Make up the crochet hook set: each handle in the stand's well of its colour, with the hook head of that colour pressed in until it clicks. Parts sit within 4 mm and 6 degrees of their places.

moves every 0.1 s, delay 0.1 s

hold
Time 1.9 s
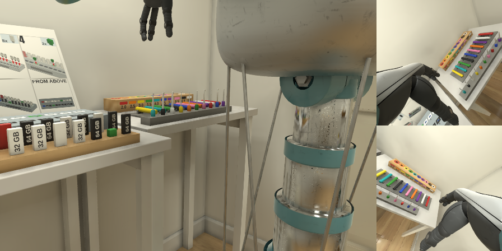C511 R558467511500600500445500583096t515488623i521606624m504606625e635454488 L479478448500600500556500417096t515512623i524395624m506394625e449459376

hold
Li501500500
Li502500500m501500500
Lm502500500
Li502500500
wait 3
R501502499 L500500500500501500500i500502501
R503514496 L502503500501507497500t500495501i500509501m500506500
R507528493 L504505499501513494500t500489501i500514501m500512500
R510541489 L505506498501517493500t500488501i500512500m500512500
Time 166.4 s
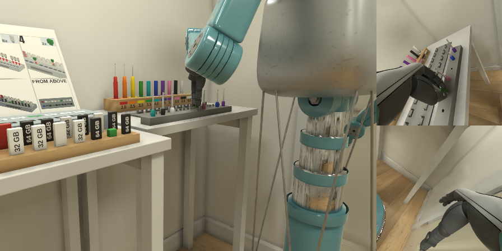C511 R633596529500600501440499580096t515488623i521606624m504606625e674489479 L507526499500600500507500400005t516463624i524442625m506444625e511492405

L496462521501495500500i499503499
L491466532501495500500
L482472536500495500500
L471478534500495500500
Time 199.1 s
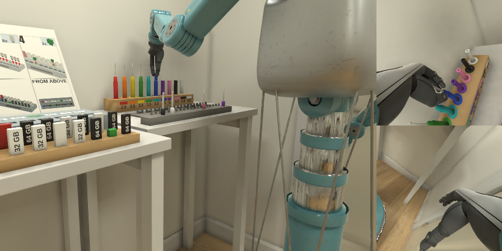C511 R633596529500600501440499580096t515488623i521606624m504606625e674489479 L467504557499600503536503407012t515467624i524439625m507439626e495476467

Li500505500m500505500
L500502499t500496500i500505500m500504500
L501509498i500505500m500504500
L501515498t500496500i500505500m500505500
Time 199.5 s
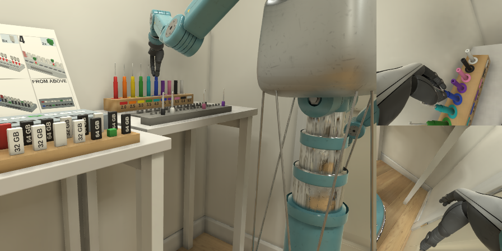C511 R633596529500600501440499580096t515488623i521606624m504606625e674489479 L467504557499600503536503407004t515463624i524444625m507445625e495477466

L501515498t501497499i499502499m500501499
L500513498t501494498m499502499
L500505499i499502498
L499497500
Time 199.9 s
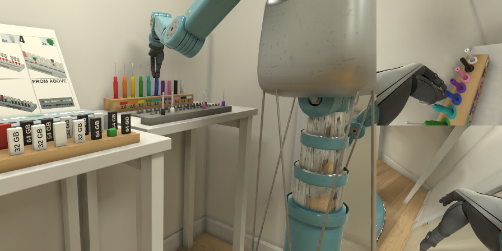C511 R633596528500600501440499580096t515488623i521606624m504606625e674489479 L467506557498600504535505407000t515462624i524446625m506447625e496477466

L499496501i499503499
hold
Lt501496499m500502499
Lt501495498i499504499
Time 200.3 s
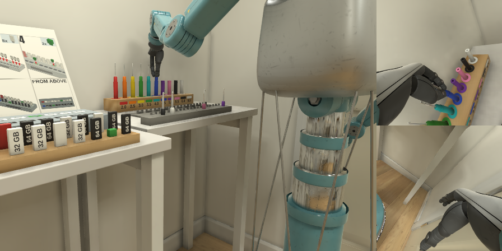C511 R633596529500600501440499580096t515488623i521606624m504606625e674489479 L467505557499600503536503407000t515459623i524446625m506448625e495477467

Lt501494498m500503498
Lt501493497i499505498
Lt501493497m500504498
Lt501492497i499505498
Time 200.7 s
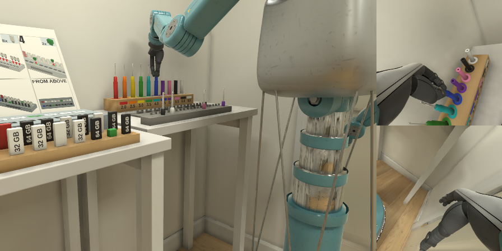C511 R633596529500600501440499580096t515488623i521606624m504606625e674489479 L467505557499600503536503407000t515458623i524447625m506449624e495477467

Lt500498500i500501500m500501500
L500501500t500502501i500499501m500498501
Lt500504501i500498501m500497501
L500502500t500504500i500497500m500496500
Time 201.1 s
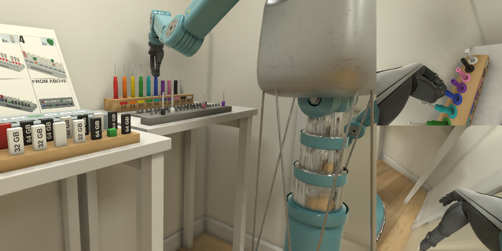C511 R633596529500600501440499580096t515488623i521606624m504606625e674489479 L467505557499600503536503407000t515456622i524448625m506451624e495477467

L500505499t500506500i500494500m500493500
L500509499t500506501i500493500m500493501
L500510499t500506501i500493500m500490502
Lt500505501i500494500m501489503
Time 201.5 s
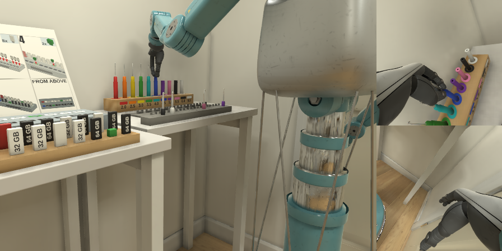C511 R633596529500600501440499580096t515488623i521606624m504606625e674489479 L467505557499600503535504407002t515462623i524443625m506447622e496477466

Lt500504501i500495500m501487504
Li499496501m502487505
Li499496501m502486506
Lt500497500i499496501m501491505
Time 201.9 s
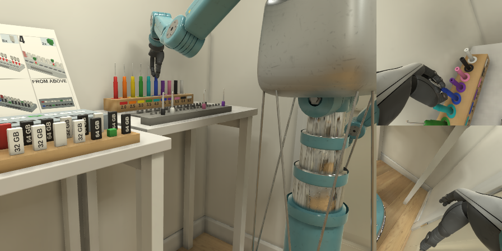C511 R633596528500600501440499580096t515488623i521606624m504606625e674489479 L467506556499600504535504407011t515467624i524438624m506444621e496477466

L499508501t500495500i500498500m501497504
Lm501498503
L499508501m501498503
Lt500499500m500495503
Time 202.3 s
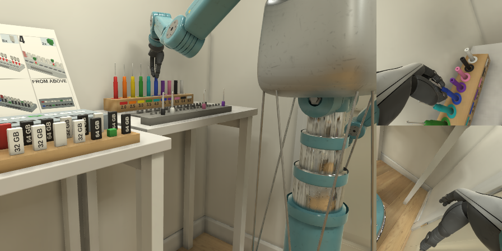C511 R633596529500600501440499580096t515488623i521606624m504606625e674489479 L467506557498600504536504407008t515463624i524435625m506445622e496477466

L501502500t500496499i499503500m500496502
L500495501t501493497i499504499m500501499
Lt500501500i500500501m500502500
L500498500t500501500m500500501
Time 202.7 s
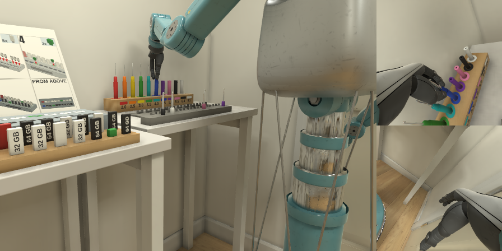C511 R633596529500600501440499580096t515488623i521606624m504606625e674489479 L467507557499600503535503407006t515460624i524436625m506442624e496477466

Lt500495499i499503500m500501500
Lt501489497i499506498m500504498
hold
Lt501491497i499506498m500504498
